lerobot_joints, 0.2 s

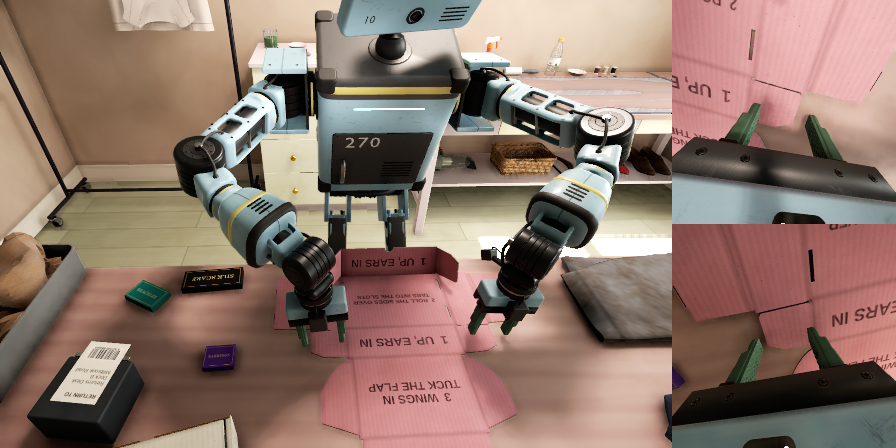R joints 107 32 -97 82 -91 72 -132, 567 -170 31, 0 11 -99, -3 99 11, 64. L joints 119 31 -117 84 -79 61 -130, 559 179 32, -1 -11 -99, -3 99 -11, 64. Torso joints 421. Base. Camera 1044 -178 687, -79 5 -61, 5 100 1
{"right_j1.pos": 107.1, "right_j2.pos": 32.4, "right_j3.pos": -97.5, "right_j4.pos": 81.9, "right_j5.pos": -91.1, "right_j6.pos": 72.5, "right_j7.pos": -132.2, "right_grip.pos": 58, "left_j1.pos": 119.3, "left_j2.pos": 31.1, "left_j3.pos": -116.8, "left_j4.pos": 84.1, "left_j5.pos": -78.6, "left_j6.pos": 61.4, "left_j7.pos": -129.8, "left_grip.pos": 58, "t1.pos": 420.9, "forward.pos": 0.0, "left.pos": 0.0, "turn_left.pos": 0.0}

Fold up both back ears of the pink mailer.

{"right_j1.pos": 106.6, "right_j2.pos": 32.3, "right_j3.pos": -97.7, "right_j4.pos": 81.8, "right_j5.pos": -91.8, "right_j6.pos": 71.8, "right_j7.pos": -132.0, "right_grip.pos": 58, "left_j1.pos": 118.7, "left_j2.pos": 30.9, "left_j3.pos": -117.0, "left_j4.pos": 83.9, "left_j5.pos": -79.2, "left_j6.pos": 60.8, "left_j7.pos": -129.5, "left_grip.pos": 58, "t1.pos": 421.0, "forward.pos": 0.0, "left.pos": -0.1, "turn_left.pos": 0.0}
